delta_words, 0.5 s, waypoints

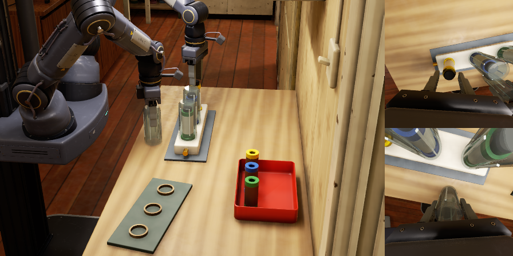R -136 750 1531, 0 100 0, 18 0 -98, 55. L 3 681 1692, 0 100 0, -39 0 -92, 46. Base. Camera 839, -1 46 89, 100 1 0

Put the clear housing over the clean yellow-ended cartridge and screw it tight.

R right 19 up 133 away 23 ccw 11 close 10 L right 2 up 41 away 117 B500500500
